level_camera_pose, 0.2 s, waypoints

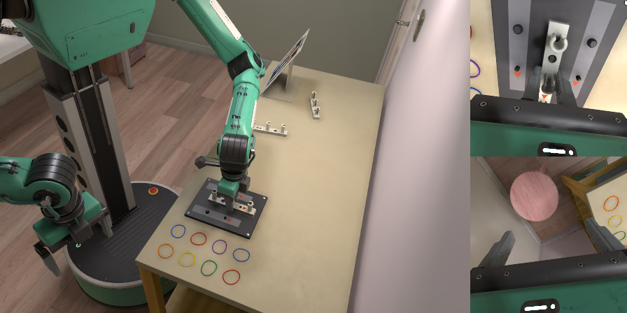R -284 657 412, 0 100 0, 64 0 77, 110. L 27 806 669, 0 100 0, 38 0 93, 22. Base. Camera 1632, 3 68 73, 100 -5 0
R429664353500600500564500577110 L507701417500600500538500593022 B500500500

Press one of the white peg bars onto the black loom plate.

L507701417500600499538501593034 B501500500
